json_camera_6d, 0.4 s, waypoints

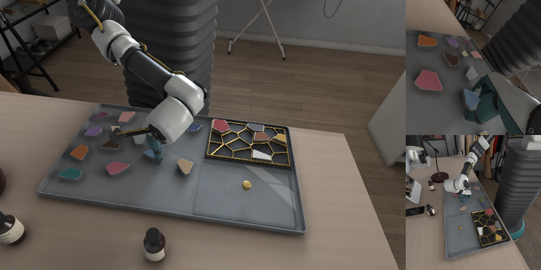R -133 47 690, -6 72 69, -38 -66 65, 31, tips 15 15 124, 15 78 125, 7 44 74, -10 40 66, -21 39 59. Base. Camera 544, 5 -71 -70
{"arm": {"position": [-0.133, 0.047, 0.690], "rotation": [-0.922, 0.229, -0.314, -0.384, -0.656, 0.650], "gripper": 0.031, "thumb": [0.015, 0.015, 0.124], "index": [0.015, 0.078, 0.125], "middle": [0.007, 0.044, 0.074], "ring": [-0.010, 0.040, 0.066], "little": [-0.021, 0.039, 0.059]}, "base": [0.000, 0.000, 0.000]}

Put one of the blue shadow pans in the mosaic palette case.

{"arm": {"position": [-0.133, 0.048, 0.690], "rotation": [-0.922, 0.234, -0.308, -0.383, -0.661, 0.646], "gripper": 0.021, "thumb": [0.015, 0.022, 0.124], "index": [0.015, 0.072, 0.125], "middle": [0.007, 0.044, 0.074], "ring": [-0.010, 0.040, 0.066], "little": [-0.021, 0.039, 0.059]}, "base": [0.000, 0.000, 0.000]}
